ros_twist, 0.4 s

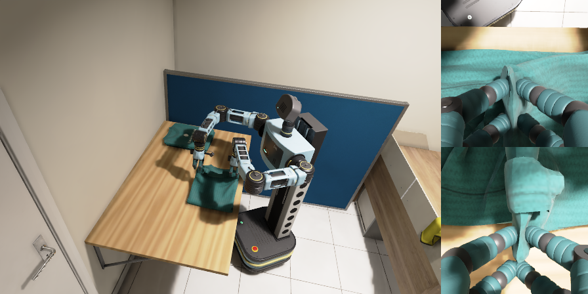R 507 -167 124, 6 10 -99, 51 85 12, 2, tips 19 -3 130, 19 16 131, -19 6 132, -19 -3 132. L 314 -51 125, 6 11 -99, 51 85 12, 2, tips 19 8 131, 19 -11 131, -19 -10 131, -19 10 131. Base. Camera 879 982 1259, -32 -72 -62, -94 35 8

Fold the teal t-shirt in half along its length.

right_twist: {linear: {x: -0.036, y: -0.063, z: -0.072}, angular: {x: 0.13, y: -0.09, z: 0.00}}
right_gripper: {position: 0.000}
right_thumb: {thumb_x: 0.000, thumb_y: 0.000, thumb_z: 0.000}
right_index: {index_x: 0.000, index_y: 0.000, index_z: 0.000}
right_middle: {middle_x: 0.000, middle_y: 0.000, middle_z: 0.000}
right_ring: {ring_x: 0.000, ring_y: 0.000, ring_z: 0.000}
left_twist: {linear: {x: -0.037, y: -0.062, z: -0.074}, angular: {x: 0.14, y: -0.09, z: 0.00}}
left_gripper: {position: 0.000}
left_thumb: {thumb_x: 0.000, thumb_y: 0.000, thumb_z: 0.000}
left_index: {index_x: 0.000, index_y: 0.000, index_z: 0.002}
left_middle: {middle_x: 0.000, middle_y: -0.001, middle_z: 0.002}
left_ring: {ring_x: 0.000, ring_y: 0.000, ring_z: 0.000}
cmd_vel: {linear: {x: 0.000, y: 0.000}, angular: {z: 0.000}}
